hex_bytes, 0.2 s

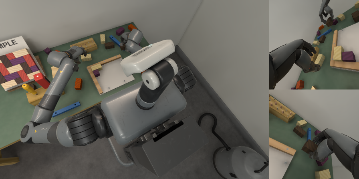R 12 797 701, -1 100 5, -39 -5 92, 32, tips 17 24 123, 26 72 124, 6 72 124, -13 42 57. L -269 771 543, -1 97 25, -40 22 -89, 45, tips 16 -16 124, 26 -77 125, 6 -77 125, -13 -41 67. Base. Camera 905, 9 91 40, 99 -10 0

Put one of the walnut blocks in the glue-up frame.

90F7447FC805829620D278008008008008008008008008008008008006D97CF7958067B164688B800800800800800800800800800800800800800800800
